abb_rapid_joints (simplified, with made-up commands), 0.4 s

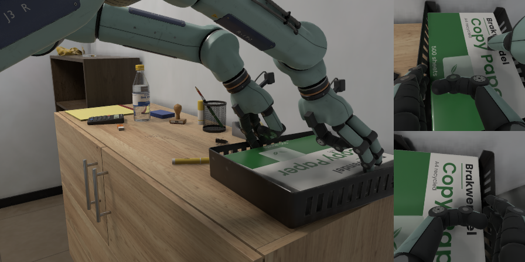R joints -6 53 -28 61 -11 38 80, 877 -388 83, 52 -15 -84, -17 -98 7, 16, tips 0 31 123, 15 69 180, -15 68 180. L joints -44 78 -30 39 -4 47 99, 814 -259 96, 54 -25 -80, -23 -96 15, 30, tips 0 -33 130, 15 -85 181, -15 -86 180. Torso joints 535. Camera 162 -713 325, 63 73 -25, 76 -65 0
T_ROB_R: MoveAbsJ [-5.9,53.3,-27.7,61.3,-11.2,37.6,79.9], v10, fine, tool0;
T_ROB_R: g_MoveTo 15.5;
T_ROB_R: Set_thumb [0.0,30.7,123.2];
T_ROB_R: Set_index [15.2,69.1,179.6];
T_ROB_R: Set_middle [-15.2,68.5,180.1];
T_ROB_L: MoveAbsJ [-43.8,78.3,-29.7,39.2,-3.7,47.0,99.3], v10, fine, tool0;
T_ROB_L: g_MoveTo 30.1;
T_ROB_L: Set_thumb [0.0,-32.5,130.1];
T_ROB_L: Set_index [15.2,-84.7,180.9];
T_ROB_L: Set_middle [-15.2,-85.6,180.4];
Set_torso [534.5];

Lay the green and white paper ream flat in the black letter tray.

T_ROB_R: MoveAbsJ [-8.0,50.4,-29.0,61.3,-12.6,41.8,78.8], v150, fine, tool0;
T_ROB_R: Set_thumb [0.0,30.9,123.0];
T_ROB_R: Set_index [15.2,68.7,179.6];
T_ROB_R: Set_middle [-15.2,68.1,180.0];
T_ROB_L: MoveAbsJ [-46.8,72.9,-30.3,45.2,-4.1,47.4,99.2], v150, fine, tool0;
T_ROB_L: g_MoveTo 30.7;
T_ROB_L: Set_thumb [0.0,-31.4,123.9];
T_ROB_L: Set_index [15.2,-85.6,180.7];
T_ROB_L: Set_middle [-15.2,-85.2,180.6];
